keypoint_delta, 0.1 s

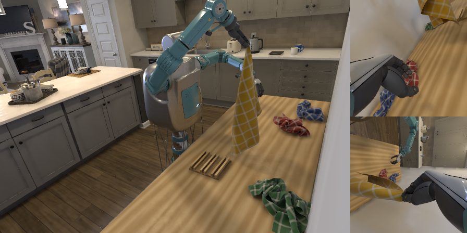R 300 169 1038, 60 76 -25, 32 5 94, 0, tips 14 43 124, 22 48 125, 5 48 125. L 506 587 1462, 6 98 -20, -37 21 90, 36, tips 15 -21 124, 21 -73 125, 4 -72 125. Base. Camera 1616, -5 43 90, 99 11 0

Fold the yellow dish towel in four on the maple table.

R507500505494500491497500490t503518492i498489495m500494497 L495495490485504493505490474t500507500i500493500m500493500
